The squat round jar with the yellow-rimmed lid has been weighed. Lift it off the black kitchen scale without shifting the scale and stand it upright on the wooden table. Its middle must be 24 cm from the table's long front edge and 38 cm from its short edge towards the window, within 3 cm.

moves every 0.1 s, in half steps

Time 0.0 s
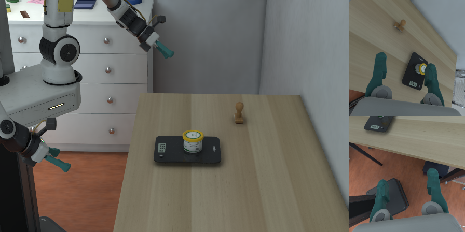C527 R425696569565566537549500413072e353599576 L496675710575564486518460410072e413587681

R498498500 L498498500
L499506488502506498500
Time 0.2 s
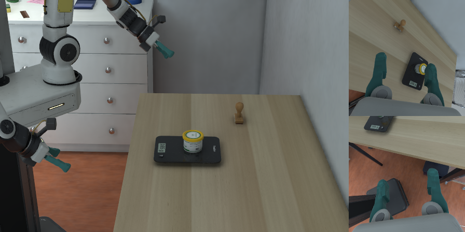C527 R425696569565567537549500413072e353599576 L496675710575564486517460410072e413587681

L502518470506514497500
L504534446511524493500
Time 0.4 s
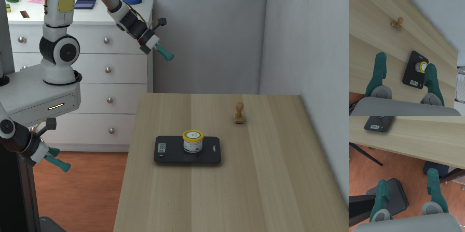C527 R425696569565567537549500413072e353599576 L496677706575564483511462408072e414587681

L507546424513534491500
L509558406515542490500
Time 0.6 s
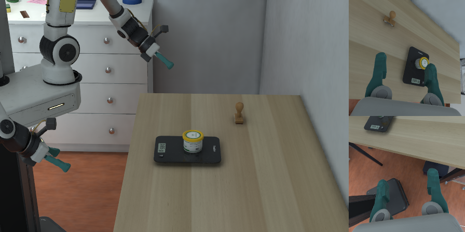C527 R425696569565567537549500413072e353599576 L498683698575563477498467406072e417588683

L512564399520546488500
L512570397520548488500
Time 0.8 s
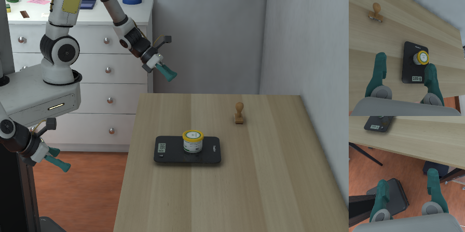C527 R425696569565567537549500413072e353599576 L499689688573562469482474405072e423590686

L512572397520548486500
L514576399520550486500
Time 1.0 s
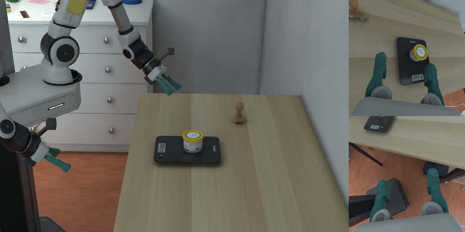C527 R425696569565567537549500413072e353599576 L501697678570561462465482408072e431593688

L515580403520550486500
L516578415520546488500
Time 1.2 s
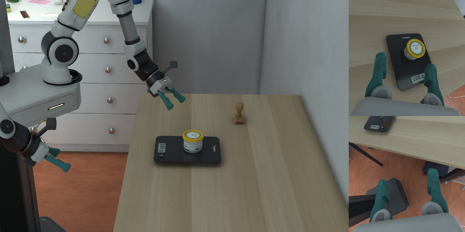C527 R425696569565567537549500413072e353599576 L503705668565561454449490414072e441598690

L514574431517540490500
L514560453513530491500
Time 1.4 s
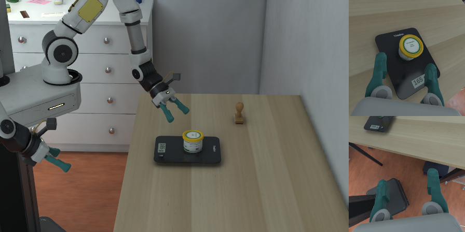C527 R425696569565567537549500413072e353599576 L505713662560562450438496421072e449604690

L509544471509522495500e547538477
L506524487504512496500e527522473
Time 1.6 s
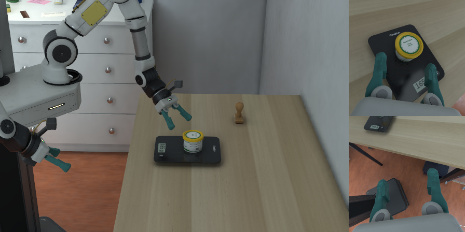C527 R425696569565567537549500413072e353599576 L506716660559562448434499425072e454608688

Le512510481
L500500500
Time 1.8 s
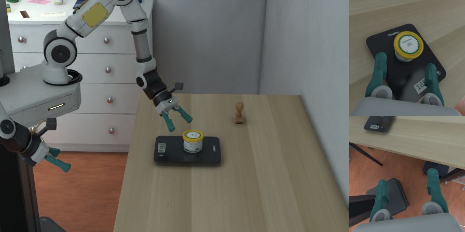C527 R425697569565567537549500413072e353599576 L506718659558562447432500426072e456609686

L498498502502500500500
hold
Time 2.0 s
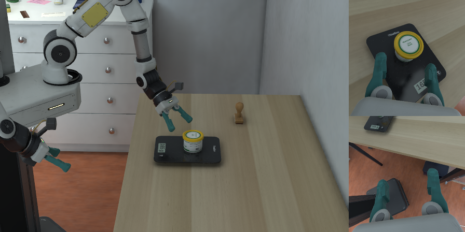C527 R425696569565567537549500413072e353599576 L506718659558562447432500426072e456609686

hold
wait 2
L498496502
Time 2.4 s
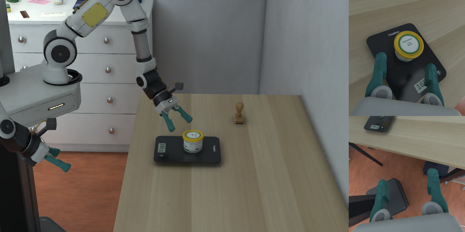C527 R425696569565567537549500413072e353599576 L506718659558563447432500426072e456609686

hold
hold
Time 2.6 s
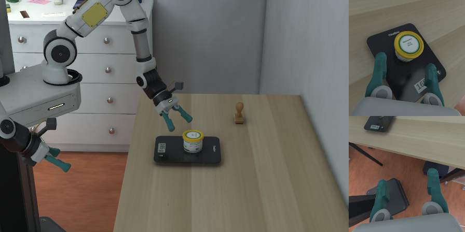C527 R425696569565567537549500413072e353599576 L506717659558563447432500426072e456609686

hold
L505512491e516514486
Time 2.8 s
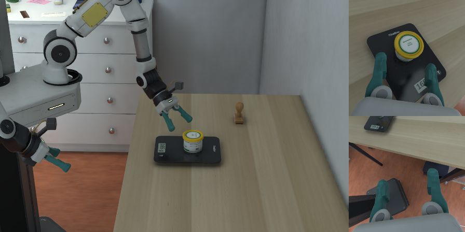C527 R425696569565567537549500413072e353599576 L506717659558563447432500426072e456609686

L512528481e529528473
L519542474e538542464
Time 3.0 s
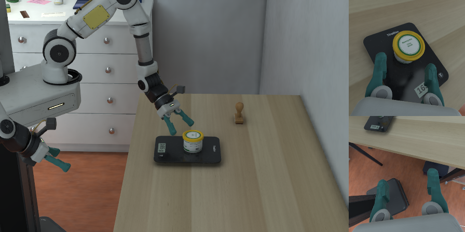C527 R425696569565567537549500413072e353599576 L508721657557562447432500426072e458612683

L523546475e537546462
L521540476498500500500e531542459
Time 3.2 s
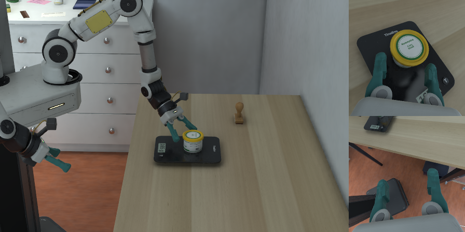C527 R425696569565567537549500413072e353599576 L511726654557562447432500427072e462616680

L518530480e523534460
L516520484e514524465
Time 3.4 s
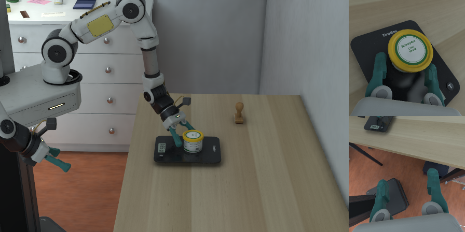C527 R425696569565567537549500413072e353599576 L512729653557562446432499427072e465620676

L512512485502500498477e507516473
L507506491e503508476
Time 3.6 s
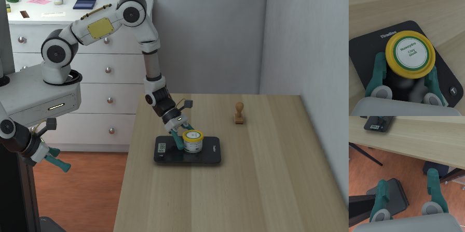C527 R425696569565567537549500413072e353599576 L514731651557562447432500427072e466622673

L505502495500498500500e502506480
hold
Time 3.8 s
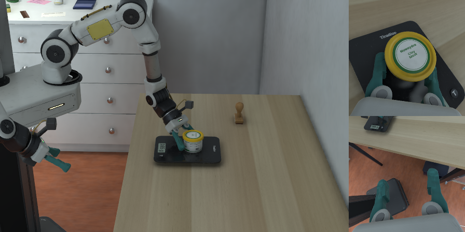C527 R425696569565567537549500413072e353599576 L515731651558562447432500426070e466622671

hold
L498498500
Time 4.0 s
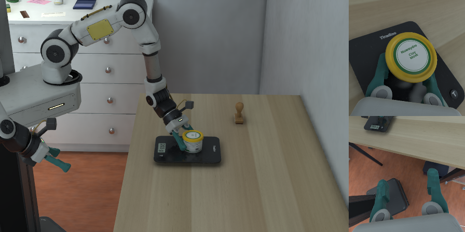C527 R425696569565567537549500413072e353599576 L515731651558562447433500426061e466622671

hold
hold
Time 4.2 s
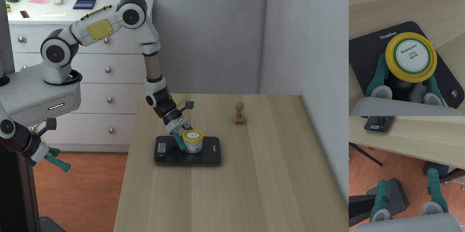C527 R425696569565567537549500413072e353599576 L515731651558562447433500426061e466622671

hold
hold
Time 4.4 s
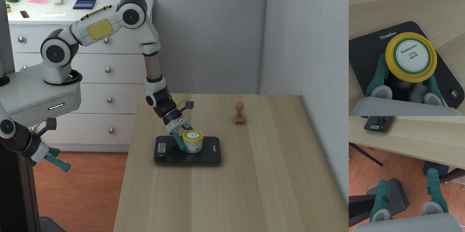C527 R425696569565567537549500413072e353599576 L515731650558562447433500426061e466622671

L498484500e493490487
L498470498e485480476
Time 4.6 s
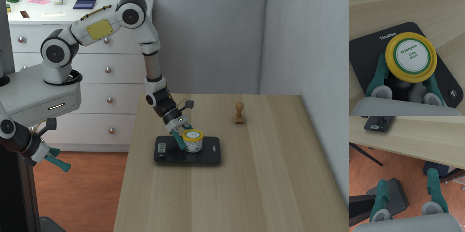C527 R426696569565567537549500413072e353599576 L515729651558562447433499426061e466622670

L499460492
L497464488
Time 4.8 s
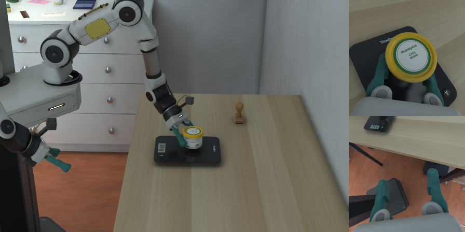C527 R425696569565567537549500413072e353599576 L515726649558562447433500426061e464619668

L499476490
L498490496
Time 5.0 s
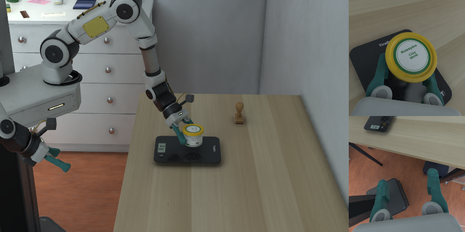C527 R425696569565567537549500413072e353599576 L515724649558562447433500426061e462617667

hold
hold
L498496500
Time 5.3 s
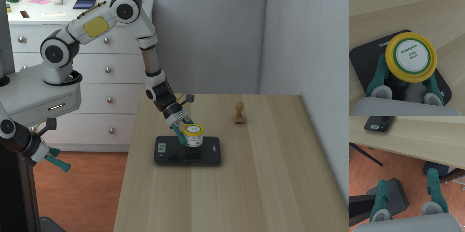C527 R425696569565567537549500413072e353599576 L515724649558562447433500426061e462617667

L499496490500502498500
L501494474500504500500
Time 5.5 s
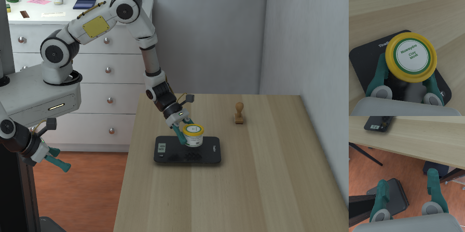C527 R425696569565567537549500413072e353599576 L515724648558562447432500426061e462617667

L502492450500506500500
L503492428500508500500
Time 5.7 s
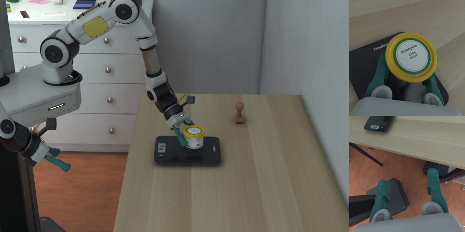C527 R425696569565567537549500413072e353599576 L515724645557562446431499427061e462617665

L505494408500510500500e492506447
L505496394498512500500e491512441
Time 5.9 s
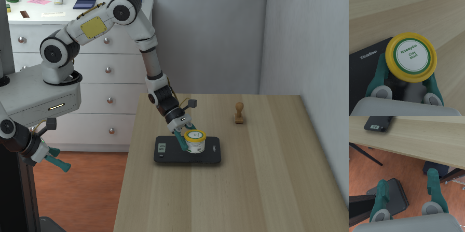C527 R425696569565567537549500413072e353599576 L516723637555562444429500429061e461617661

L505500386498514500500e491518441
L505506386500514500500e489526438
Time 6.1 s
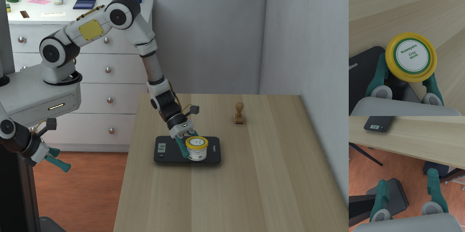C527 R425697569565567537549500413072e353599576 L517724623551562441425499434061e460619655

R498498502 L507510390500512498500e493530441
L504518402500510498500
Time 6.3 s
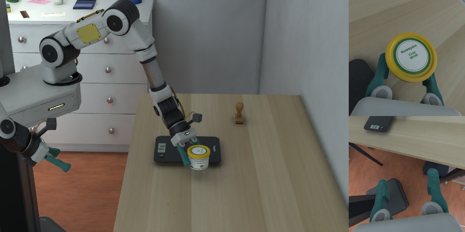C527 R425696569565567537549500413072e353599576 L518725612549562439422499437061e459621649

L504524418498510500500
L501530440
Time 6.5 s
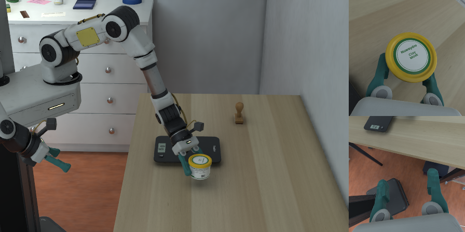C527 R425697569565567537549500413072e353599576 L519727605547562437421499439061e460625645

L500530462500504500500
L500528480
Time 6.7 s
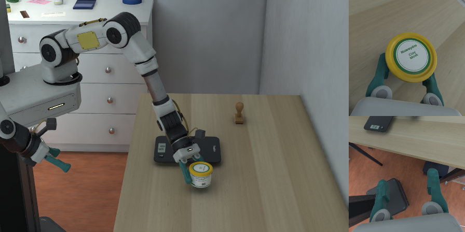C527 R425697569565567537549500413072e353599576 L519731598545562436419499441061e461629643

L499522492
L498514500
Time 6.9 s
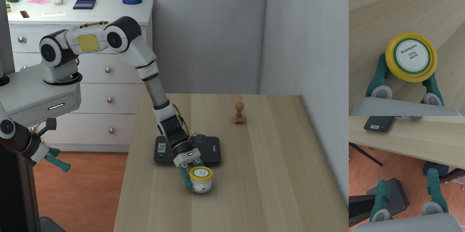C527 R425697569565567537549500413072e353599576 L519734597545562436419499442061e461632642

L498508502e497514488
L500506502e494512483
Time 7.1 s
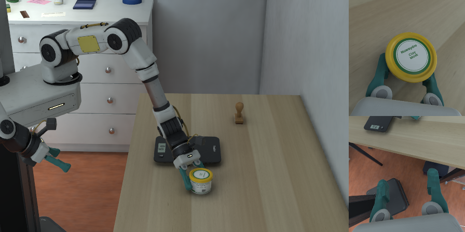C527 R425697569565567537549500413072e353599576 L519735597545562436419499441061e461633641

Le494510485
hold
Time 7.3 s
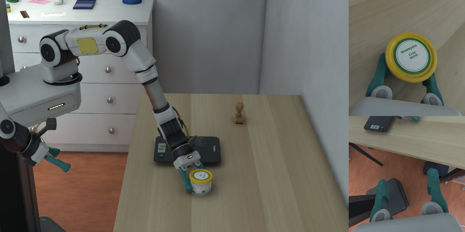C527 R425696569565567537549500413072e353599576 L519735597545562436419499442061e460633639

L498498502
hold
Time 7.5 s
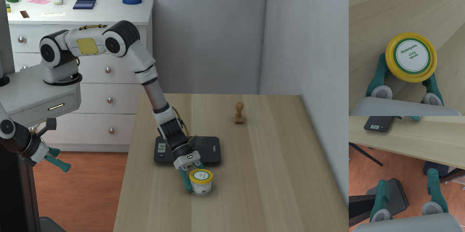C527 R425696569565567537549500413072e353599576 L520735597545562436419499441061e460634639

hold
L498498502500500500514
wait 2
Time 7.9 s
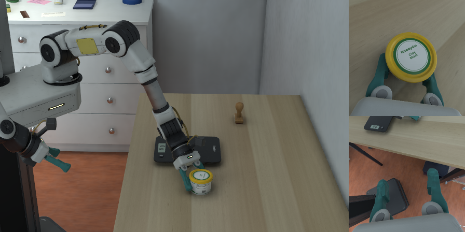C527 R425697569565567537549500413072e353599576 L519735597545562436419499441061e460633639

hold
hold
